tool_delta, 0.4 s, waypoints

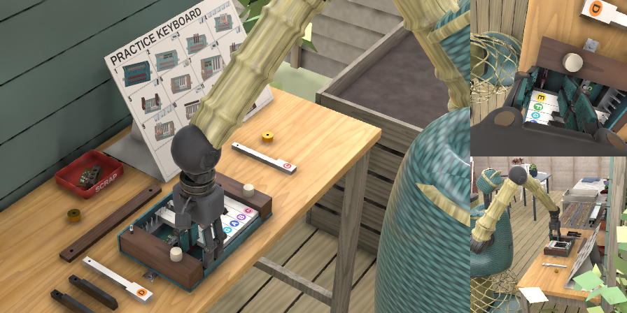R -64 1002 1027, 1 100 0, -80 1 60, 47. Camera 1049, 0 61 79, 100 0 0

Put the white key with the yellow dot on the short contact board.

R499501501500500500510
